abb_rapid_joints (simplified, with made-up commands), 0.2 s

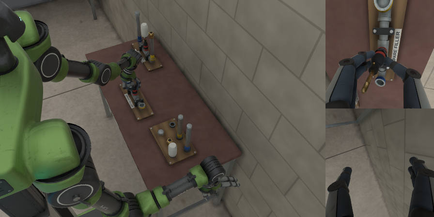R joints 0 8 92 0 -106 9, 581 -235 948, 55 -11 -83, 82 -13 56, 126, tips 0 -75 146, 12 74 147, -12 74 147. L joints 39 37 33 -19 -92 -40, 493 578 849, 20 -2 -98, -98 7 -20, 17, tips 0 17 144, 12 -19 147, -12 -16 147. Torso joints 771. Base. Camera 153 -594 2129, 26 58 -78, 90 -43 -1
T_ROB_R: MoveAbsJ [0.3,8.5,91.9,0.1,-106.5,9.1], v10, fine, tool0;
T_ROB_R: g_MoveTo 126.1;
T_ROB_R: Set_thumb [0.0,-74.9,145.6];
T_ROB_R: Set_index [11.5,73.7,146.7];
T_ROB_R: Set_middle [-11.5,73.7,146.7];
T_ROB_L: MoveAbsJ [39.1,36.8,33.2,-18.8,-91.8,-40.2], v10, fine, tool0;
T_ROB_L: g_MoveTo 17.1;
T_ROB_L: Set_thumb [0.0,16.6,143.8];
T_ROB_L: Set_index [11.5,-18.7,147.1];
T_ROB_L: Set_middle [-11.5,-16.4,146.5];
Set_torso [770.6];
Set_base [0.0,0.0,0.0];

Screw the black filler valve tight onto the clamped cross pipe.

T_ROB_R: MoveAbsJ [0.4,8.5,91.8,0.1,-106.4,9.1], v10, fine, tool0;
T_ROB_R: Set_index [11.5,73.6,146.8];
T_ROB_R: Set_middle [-11.5,73.6,146.8];
T_ROB_L: MoveAbsJ [37.9,32.5,40.8,-28.6,-79.8,-73.7], v200, fine, tool0;
T_ROB_L: g_MoveTo 2.0;
T_ROB_L: Set_thumb [0.0,-6.1,134.0];
T_ROB_L: Set_index [11.5,2.6,138.7];
T_ROB_L: Set_middle [-11.5,2.3,138.8];
Set_base [-0.1,-0.2,0.0];
